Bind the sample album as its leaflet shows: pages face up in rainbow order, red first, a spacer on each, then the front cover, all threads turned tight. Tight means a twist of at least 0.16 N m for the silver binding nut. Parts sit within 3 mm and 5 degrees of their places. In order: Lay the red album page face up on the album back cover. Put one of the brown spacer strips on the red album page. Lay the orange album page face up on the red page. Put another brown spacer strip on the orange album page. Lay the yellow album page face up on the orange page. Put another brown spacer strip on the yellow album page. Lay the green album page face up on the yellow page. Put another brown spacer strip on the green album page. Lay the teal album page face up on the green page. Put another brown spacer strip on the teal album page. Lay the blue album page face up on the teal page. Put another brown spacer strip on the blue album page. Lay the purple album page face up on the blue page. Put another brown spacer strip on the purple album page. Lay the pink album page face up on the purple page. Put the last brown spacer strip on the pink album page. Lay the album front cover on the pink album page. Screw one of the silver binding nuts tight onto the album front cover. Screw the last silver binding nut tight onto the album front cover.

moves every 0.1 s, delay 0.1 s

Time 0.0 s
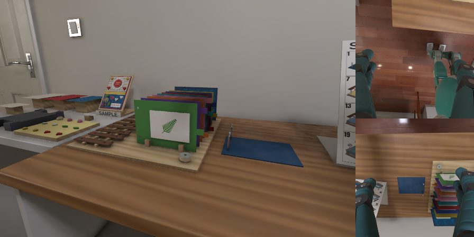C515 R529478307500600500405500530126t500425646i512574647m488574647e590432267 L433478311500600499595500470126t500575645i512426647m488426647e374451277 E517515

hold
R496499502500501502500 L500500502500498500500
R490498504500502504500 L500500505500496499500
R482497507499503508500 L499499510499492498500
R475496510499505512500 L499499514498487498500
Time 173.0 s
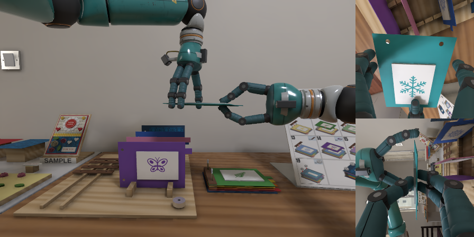C504 R531500352408500539501600500000t500492645i512509646m488508647e573507256 L508500361496600499546503589126t500573645i512429647m488428647e442451332 E536504

Lt500495500i500504500m500504500
Lt500487500i500512500m500512500
Lt500489500m500511500
Lt500495502i500504501m500503501
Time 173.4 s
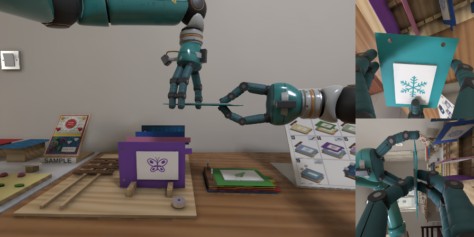C504 R531500352408500539501600500000t500492645i512509646m488508647e572507256 L508500361496600499546503589115t500567646i512434647m488434647e442451332 E536504

Lt500484504i500510503m500510503
Lt500471503i500520504m500520504
Lt500470502i500523503m500522503
Lt500468500i500525502m500524502
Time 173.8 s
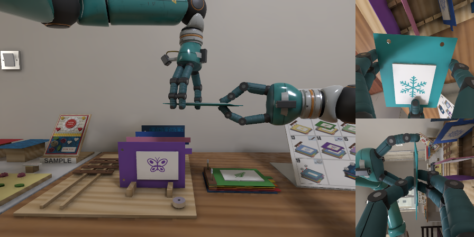C504 R531500352408500539500600500000t500492645i512509646m488508647e572507256 L508500361496600499546503589109t500563647i512437647m488437648e442451332 E536504

Lt500469500
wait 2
Rt500509496i500492497m500492497
Rt500503499i500497499m500497499
Rt500499500i500501500m500501500
Rt500498500i500502500m500502500
Rt500497500i500503500m500503500
Rt500496500i500504500m500504500
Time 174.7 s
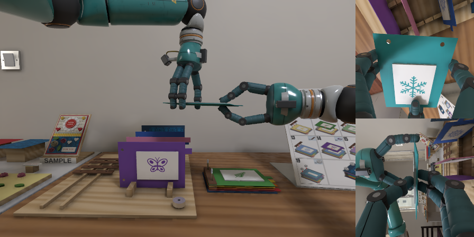C504 R531500352408500539500600500003t500490646i512511646m488510647e572507256 L508500361496600499546503589109t500563646i512438647m488437647e442451332 E536504

Rt500488500i500511500m500511500
Ri500508500m500510499
hold
hold
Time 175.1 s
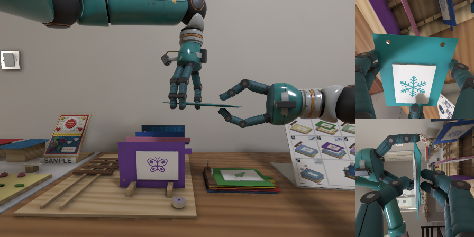C504 R531500352408500539500600500023t500479646i512520646m488519647e572507256 L508500361496600499546503589109t500563646i512438647m488437647e442451332 E536504

R501500499m500501500
R507500497 L498500501
R514500495 L494500503
R522500491502500500500 L489500505
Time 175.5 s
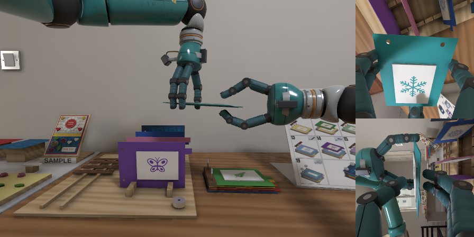C504 R532500351408500539501600500026t500478646i512521646m488521646e573507255 L508500361496600499546503589109t500563646i512438647m488437647e441451332 E536504

R528500488505500498500 L486498507
R526500490510500496500 L493487511500497500500
R520500492514500494500 L502479516500494499500
R517500493516500493500 L509491519500491499500
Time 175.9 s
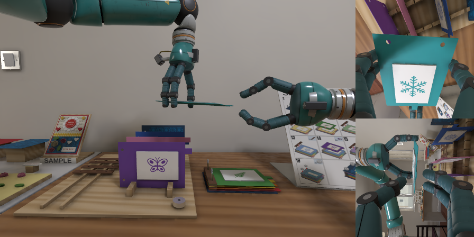C504 R542500347408500539504600508026t500478646i512521646m488521646e579509252 L503498364496600499544503590109t500563646i512438647m488437647e439451332 E536504

R517500493517500493500 L514511520500489499500
R517500494516499493500 L522530513501489500500
R517500494516499493500 L529540504501489500500
R517500494517500493500 L532542496501491499500
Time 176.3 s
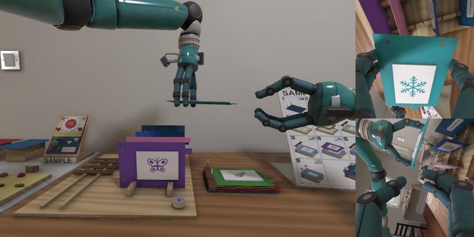C504 R550500344408500538514594532026t500478646i512521646m488521646e582509251 L510501372497600498530502595109t500563646i512438647m488437647e448453333 E536504

R516501494516500493500 L533541490501492499500e520516502
R516500494516500493500 L532541488501492499500e521514501
R517499493517500493500 L532542487500491499500
R517500493516500493500 L531540487500490499500
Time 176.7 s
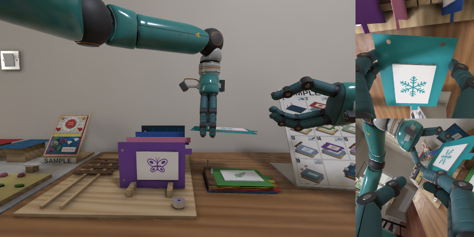C504 R557500341408500538523580555026t500478646i512521646m488521646e585508249 L524519368498600499517501598109t500563646i512438647m488437647e458460334 E536504

R517500494516500493500 L528537488501491499500
R517500494516500493500 L519528492501495499500
R516500493516500493500 L508519497500498499500
R516500494516500493500 L502509500500499499500
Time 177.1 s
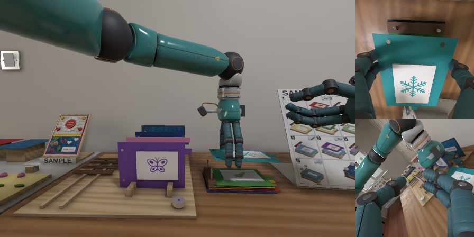C504 R565501338408500539530562573026t500478646i512521646m488521646e588507248 L535535363499600500505500600109t500563646i512438647m488437647e467468334 E536504

R517501494516500493500
R517500493517500493500
R517500493517500493500 L500500499
R517500494516500494500
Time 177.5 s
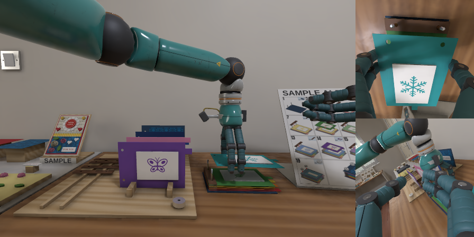C504 R572501335408500539536538585026t500478646i512521646m488521646e591505247 L536537363500600500505500600109t500563646i512438647m488437647e467469334 E536504

R516500494516500494500 L500500500
R515500494515500493500
R514500495514500493500
R511500496510500495500
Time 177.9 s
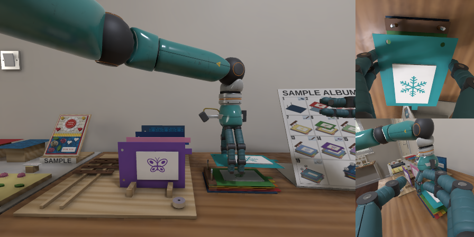C504 R579500333408500539538512592026t500478646i512521646m488521646e593501247 L536538363500600500505500600109t500563646i512438647m488437647e467469334 E536504

R507500497506500497500
R503500499503500499500
R501500500
hold
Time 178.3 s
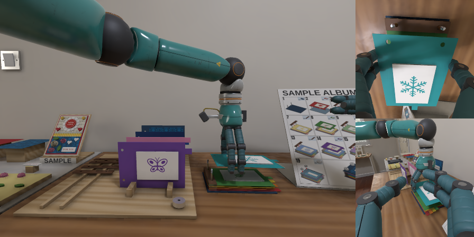C504 R583500331408500539539500592026t500478646i512521646m488521646e595499247 L536538363500600500505500600109t500563646i512438647m488437647e467469334 E536504

hold
L494502501501500499500
L488504502
L488506503501499498500
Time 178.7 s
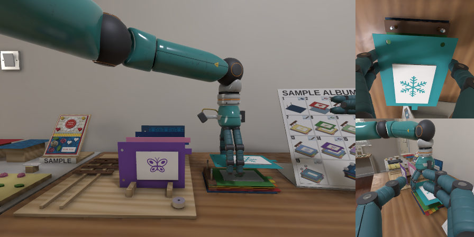C504 R583500331408500539539500592026t500478646i512521646m488521646e595499247 L534538363501600501505499600109t500563646i512438647m488437647e466469334 E536504

L492507502
L495507501
L498507500
L500507500
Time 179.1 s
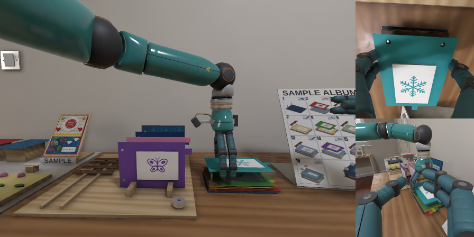C504 R583500331408500539539500592026t500478646i512521646m488521646e595499247 L531541364502600501504499600109t500563646i512438647m488437647e461470335 E536504

L501506500
L500505500
L500505500
L500504500
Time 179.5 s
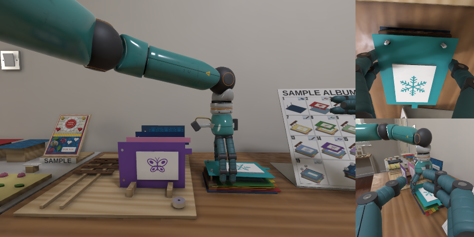C504 R583500331408500539539500592026t500478646i512521646m488521646e595499247 L531544364502600501504499600109t500563646i512438647m488437647e462471335 E536504

hold
hold
hold
hold
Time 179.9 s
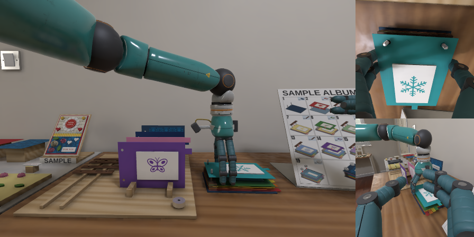C504 R583500331408500539539500592026t500478646i512521646m488521646e595499247 L531545364502600501504499600109t500563646i512438647m488437647e462472335 E536504

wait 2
L500504500
L500507500
L500508500
L500507501
hold
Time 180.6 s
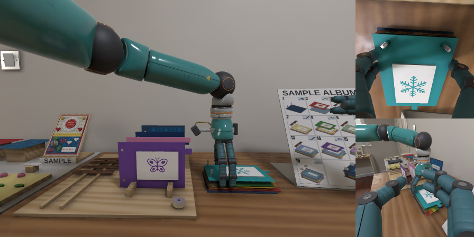C504 R583500331408500539539500592026t500478646i512521646m488521646e595499247 L531547364502600501504499600109t500563646i512437647m488437647e462473335 E536504

hold
hold
Lt500477502i500519503m500518503
Lt500492501i500506501m500506501
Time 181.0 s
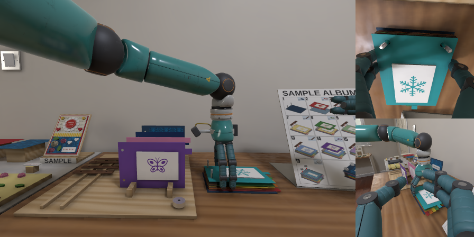C504 R583501331408500539539500592026t500478646i512521646m488521646e595499247 L531547364502600501504499600109t500563646i512437647m488437647e462474335 E536504

Lt500501500i500499500m500499500
Lt500502500i500498500m500498500
R500500500 L500502500t500503501i500498501m500498501
L500501500t500503501i500497501m500497501
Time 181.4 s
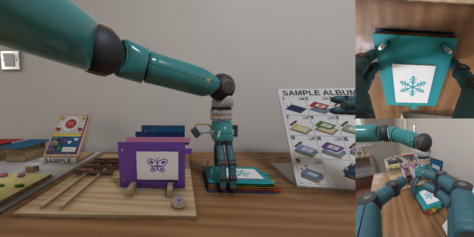C504 R583501331408500539539500592026t500478646i512521646m488521646e595499247 L531548364502600501504499600115t500566646i512434647m488434647e462474335 E536504

Lt500506500i500496500m500495500
Lm500498499
L500499500
L500494500
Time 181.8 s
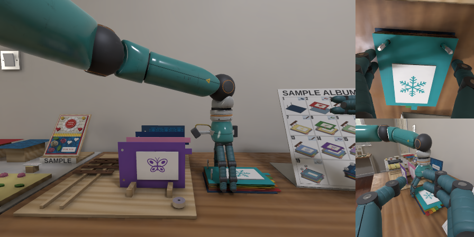C504 R583500331408500539539500592026t500478646i512521646m488521646e595499247 L531548364502600501504499600124t500572646i512430647m488430647e462474335 E536504

L500487500m500499500
L500477500t500499500
L500470500
L500474499
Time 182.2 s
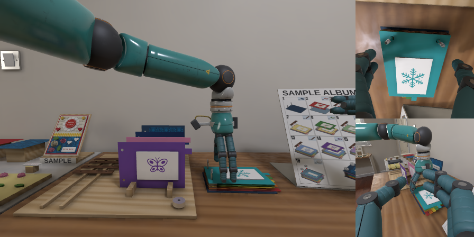C504 R583500331408500539539500592026t500478646i512521646m488521646e595499247 L531539364502600501504499600125t500571646i512430647m488429647e461469335 E536504

L500483499
L500492500
hold
hold
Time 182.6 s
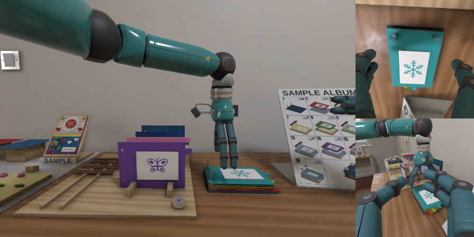C504 R583501331408500539539500592026t500478646i512521646m488521646e595499247 L531534364502600501504499600124t500571646i512430647m488429647e461467335 E536504

hold
L498495500t500492500i500508500m500508500
L495487500t500489500i500511500m500512500
L487475501t500490499i500511499m500511499
L478468501t500493499i500510499m500511499
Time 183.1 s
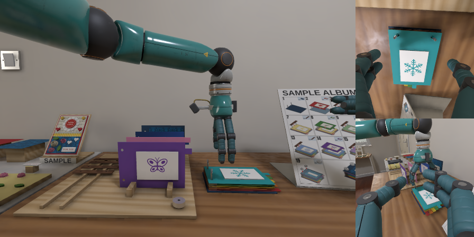C504 R583501331408500539539500592026t500478646i512521646m488521646e595499247 L530530364502600501504499600106t500562646i512439647m488439647e459466335 E536504

L469466502t500495500i500511500m500511500
L463469502t500495500i500512500m500513500
L458474503t500494500i500513500m500513500
L454482503t500492500i500512500m500512500e460487494
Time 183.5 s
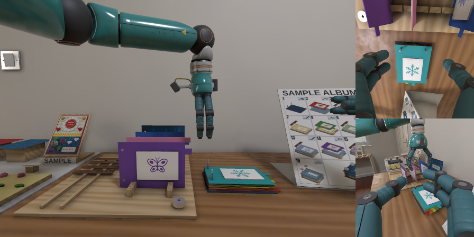C504 R583501331408500539539500592026t500478646i512521646m488521646e595499247 L515516365503600501504498600085t500555646i512453647m488453646e447459334 E536504

L452490503499500501500t500491500i500512500m500512500e460490491
L450495503t500491500i500512500m500512500
L449499503500500501500t500491500i500512500m500512500
L450500504500500501500t500491500i500512500m500512500
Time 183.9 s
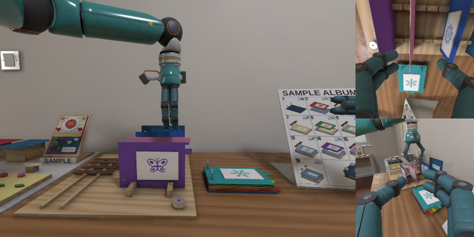C504 R583501331408500539539500592026t500478646i512521646m488521646e595499247 L494512366502600501504499600060t500545646i512467647m488467647e429455330 E536504

L450500504t500489500i500511500m500510500
L450500503t500488500i500505500m500505500
L451503503t500488500i500504500m500504500
L451507503500500501500t500488500m500502500
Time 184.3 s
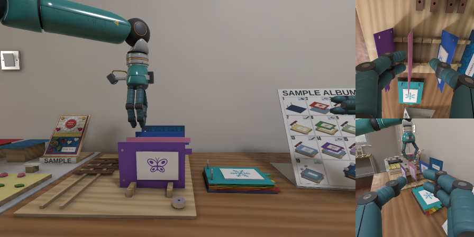C504 R583501331408500539539500592026t500478646i512521646m488521646e595499247 L472512368501600501504499600037t500532646i512478647m488478647e412454323 E536504

L453513503t500494498i500507499m500506499
L455520503t500497500i500501500m500501500
L459527503500499501500t500493498i500504499m500504499
L464533503t500486496i500508497m500508497
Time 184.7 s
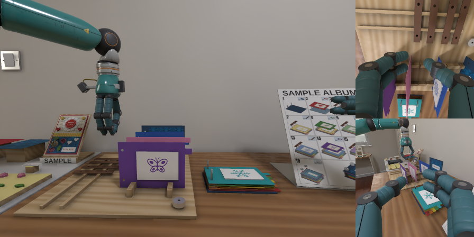C504 R583501331408500539539500592026t500478646i512521646m488521646e595499247 L451519369501600500503500600024t500523645i512482646m488482646e401453315 E536504

L471537503t500500501i500498500m500498500
L478536502
L487528501i500494502m500494502
L495518501
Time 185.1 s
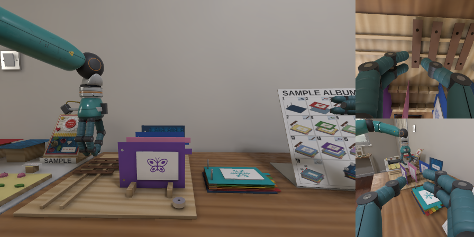C504 R583501331408500539539500592026t500478646i512521646m488521646e595499247 L439536370500600500503500600023t500521646i512481646m488481646e397454312 E536504

L499509500
L500503500
hold
hold
L500503500
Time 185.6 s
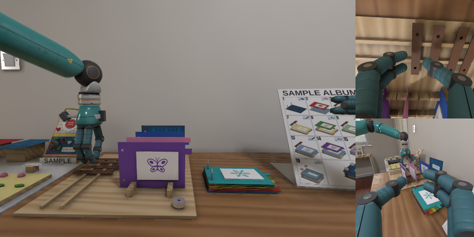C504 R583501331408500539539500592026t500478646i512521646m488521646e595499247 L439538370500600500503500600024t500522646i512480647m488480647e397454312 E536504

L500508500
L500515501
L500519501
L500516500
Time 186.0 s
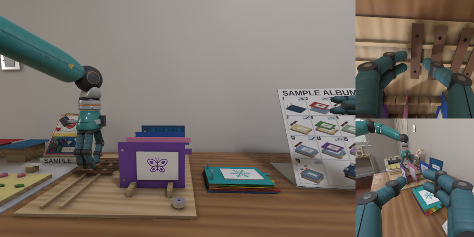C504 R583501331408500539539500592026t500478646i512521646m488521646e595499247 L439543370500600500503500600024t500522646i512480647m488480647e397455313 E536504

L500511500500500501500
hold
L500502500
hold
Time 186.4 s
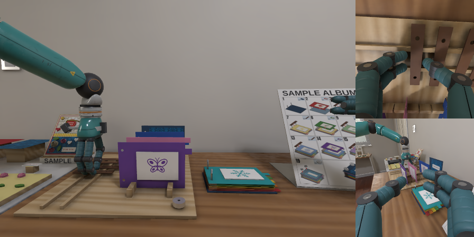C504 R583501331408500539539500592026t500478646i512521646m488521646e595499247 L439547370499600500503500600024t500522646i512480646m488480647e398457315 E536504

hold
Li500499501
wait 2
Li500498501
hold
Lt500496500i500501501m500502500
Lt500494499i500504500m500505500
Lt500494499
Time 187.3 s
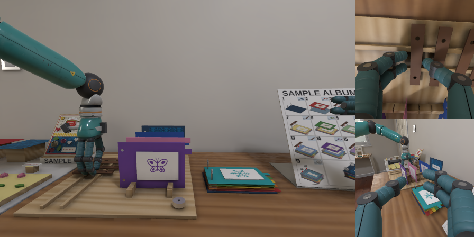C504 R583501331408500539539500592026t500478646i512521646m488521646e595499247 L439547370499600500503500600022t500520646i512480646m488481647e399457315 E536504

Lt500494500i500505500m500505500
Lm500505500
Lt500495500i500504500m500505500
Lt500501500i500504500m500500499
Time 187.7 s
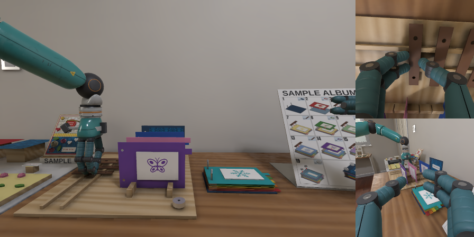C504 R583501331408500539539500592026t500478646i512521646m488521646e595499247 L439547370499600500503500600012t500514646i512484646m488485647e399457315 E536504

Li500504500m500500499
Lt500499499i500499500m500501499
Lt500492497i500503499m500506499
hold
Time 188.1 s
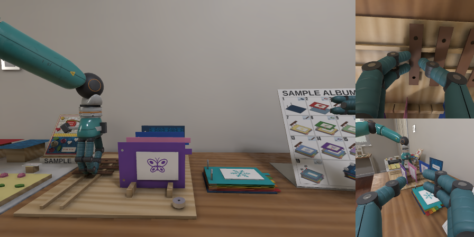C504 R583501331408500539539500592026t500478646i512521646m488521646e595499247 L439547370499600500503500600011t500514645i512486646m488486646e398457315 E536504

Lt500494498
L500500500
Lt500497499i500503499
L500499501t500496499m500505498
Lt500495498i500503499m500505498
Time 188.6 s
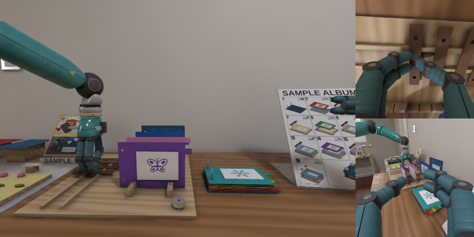C504 R583501331408500539539500592026t500478646i512521646m488521646e595499247 L439546370500600500503500600004t500510644i512488645m488488646e398457314 E536504

L500498500t500494498i500503499m500505498
L500492500500501500500i500504499m500506498
L500485500500502500500t500493497
L501474499500507500500t500492496i500505498m500507497
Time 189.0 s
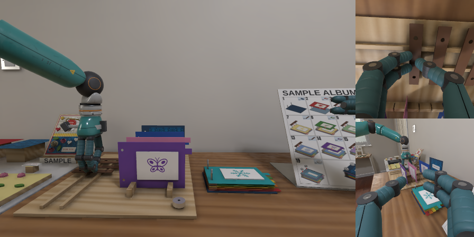C504 R583501331408500539539500592026t500478646i512521646m488521646e595499247 L439545370499600500503500600003t500509644i512488645m488489646e398456314 E536504

L503463499500513500500t500491496i500506498m500508497
L508459499499517500500t500490495i500506497
L512460499499518500500i500507497m500509496
L518465499500519500500t500489495i500508497m500510496
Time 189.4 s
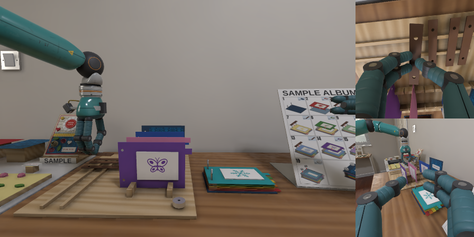C504 R583500331408500539539500592026t500478646i512521646m488521646e595499247 L442528370500600500524500597003t500509644i512488646m488489646e397453312 E536504

L523470498500519500500t500488494
L529475497499519500500
L533480498500518500500t500486493i500510496m500512495e517498513
L539485498500518500500
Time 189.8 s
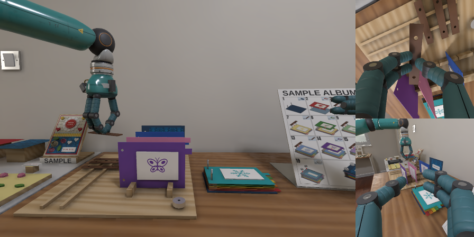C504 R583501331408500539539500592026t500478646i512521646m488521646e595499247 L451516369500600500547500588003t500509644i512488646m488489646e399453314 E536504

L544489497500519500500t500485492i500511495m500513494
L548495497500519500500
L552498497500519500500t500483491i500512495m500514494
L554500496500519500500
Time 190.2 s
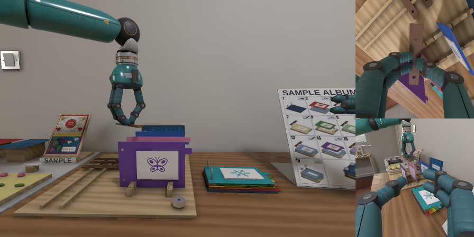C504 R583500331408500539539500592026t500478646i512521646m488521646e595499247 L472511368500600500573500568003t500509644i512488646m488489646e414453324 E536504

L554501496500518500500
L553501496500518499500
L552502497500519499500
L547507497500519500500
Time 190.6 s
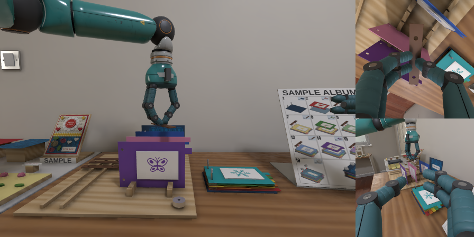C504 R583500331408500539539500592026t500478646i512521646m488521646e595499247 L493511366500600500587500548003t500509644i512488646m488489646e427455330 E536504

L542513497500518500500
L534520498500518499500
L526527498500519499500e523509504
L518534499501518500500e517512503
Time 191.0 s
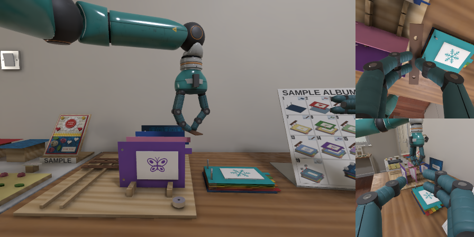C504 R583500331408500539539500592026t500478646i512521646m488521646e595499247 L511516365500600499598500522003t500509644i512488646m488489646e443459334 E536504

L511537500501517500500
L505533500500512499500
L502523500500506499500
L500512500
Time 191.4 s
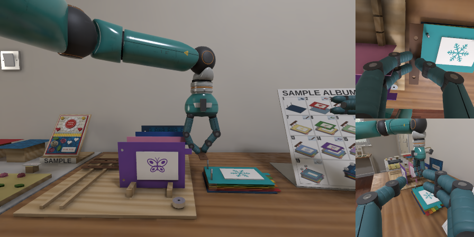C504 R583501331408500539539500592026t500478646i512521646m488521646e595499247 L517533365500600499600500496003t500509644i512488646m488489646e448467335 E536504

hold
hold
L505501499501500501500
L510502498
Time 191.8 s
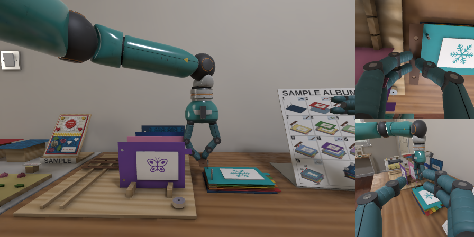C504 R583501331408500539539500592026t500478646i512521646m488521646e595499247 L517535365500600500600500496003t500509644i512488646m488489646e449467335 E536504

L513504498501501501500
L513505499
L508505499
L503505500
